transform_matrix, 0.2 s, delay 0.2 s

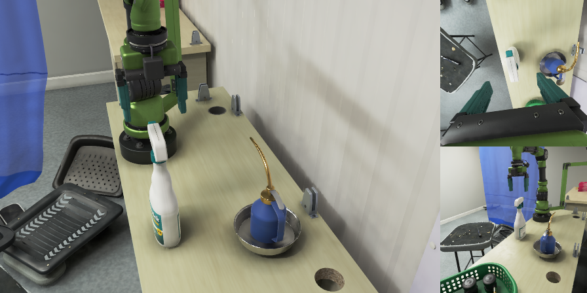R 246 -273 1075, 0 0 -100, 70 71 0, 94. Camera 685 -842 1454, -39 74 -55, 89 46 -1
matrix: -0.712 0.703 0.001 0.246 0.703 0.712 -0.002 -0.273 -0.002 0.000 -1.000 1.075; gripper: 0.094

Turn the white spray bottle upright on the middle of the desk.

matrix: -0.711 0.703 -0.001 0.246 0.703 0.711 -0.001 -0.273 0.000 -0.001 -1.000 1.098
